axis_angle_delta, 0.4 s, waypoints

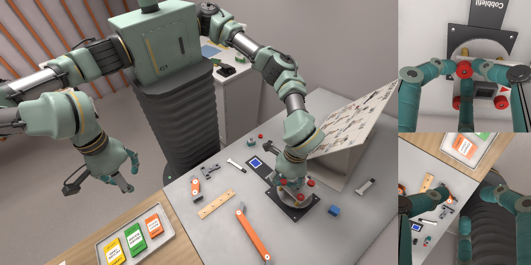R 398 -336 314, 0 0 -100, -100 0 0, 44, tips 0 -30 146, 26 15 146, -26 15 146. L 606 92 114, 0 0 -100, -59 80 0, 21, tips 0 18 146, 15 -12 146, -17 -6 146. Base. Camera 742 -256 725, -63 30 -72, 55 82 -14

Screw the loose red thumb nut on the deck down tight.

right position: 0.0 0.1 0.0; rotation: -0.71 -0.51 -0.48 0.2; gripper: 4.4; thumb: 0.0 -0.1 0.0; index: 0.0 0.0 0.0; middle: 0.0 0.0 0.0
left position: 0.1 0.0 -0.1; rotation: 0.01 0.01 1.00 9.0; gripper: 0.2; thumb: 0.0 -1.1 -0.3; index: -1.2 0.9 -0.6; middle: 1.3 0.4 -0.5
base: 0.0 0.0 0.0
